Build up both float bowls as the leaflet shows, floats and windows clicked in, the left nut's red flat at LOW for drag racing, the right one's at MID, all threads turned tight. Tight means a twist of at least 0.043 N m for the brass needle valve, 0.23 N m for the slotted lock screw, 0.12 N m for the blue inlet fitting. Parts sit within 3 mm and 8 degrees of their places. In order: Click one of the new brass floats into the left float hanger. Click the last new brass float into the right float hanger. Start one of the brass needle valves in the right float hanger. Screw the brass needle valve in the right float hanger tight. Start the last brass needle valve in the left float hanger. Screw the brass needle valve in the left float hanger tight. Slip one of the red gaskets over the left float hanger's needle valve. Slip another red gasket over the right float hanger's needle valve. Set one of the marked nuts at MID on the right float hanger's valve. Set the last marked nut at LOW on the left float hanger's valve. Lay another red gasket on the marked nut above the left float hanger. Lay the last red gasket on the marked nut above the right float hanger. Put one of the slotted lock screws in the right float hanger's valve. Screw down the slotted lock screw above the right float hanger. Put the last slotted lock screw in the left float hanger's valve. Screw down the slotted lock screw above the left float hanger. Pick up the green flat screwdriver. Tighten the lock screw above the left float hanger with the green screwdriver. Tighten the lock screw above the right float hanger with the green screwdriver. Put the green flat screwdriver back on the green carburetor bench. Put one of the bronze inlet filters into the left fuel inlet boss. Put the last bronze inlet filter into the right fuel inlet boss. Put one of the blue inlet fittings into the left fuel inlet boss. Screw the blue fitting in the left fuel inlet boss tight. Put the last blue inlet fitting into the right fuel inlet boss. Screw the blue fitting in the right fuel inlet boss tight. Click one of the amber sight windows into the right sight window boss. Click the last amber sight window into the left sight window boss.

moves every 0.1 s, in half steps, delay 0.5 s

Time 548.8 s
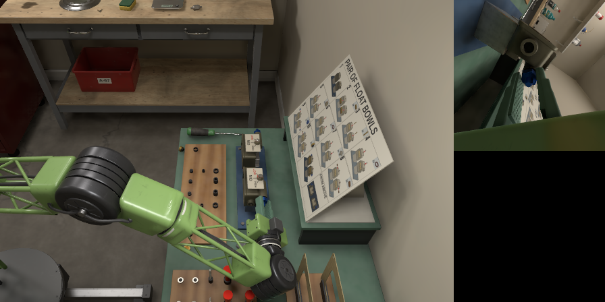C548 R528718400498508600431428505022e436647357

R500500500497506578500
R500500500498508580500
R500500498498508580500
R500502498498506580500
R500502498498506580500
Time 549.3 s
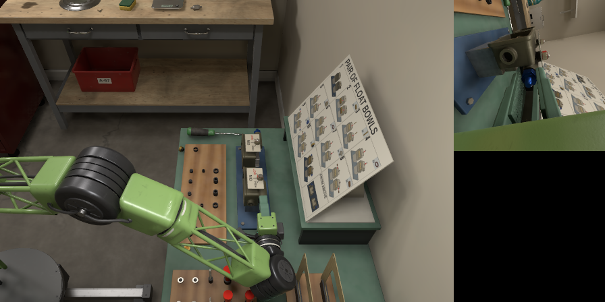C548 R528718400499508600501400508022e436647357

R500502500497506578500
R500502500497506578500
R500502498498506580500
R500502498500508580500
R500502498500508580500
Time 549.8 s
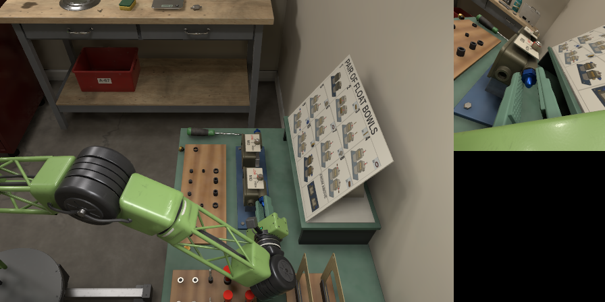C548 R528718400499508600571430507022e436647357

R500502498498506580500
R500502498498506580500
R500502500497508578500
R500502500497508578500
R500500500498508580500
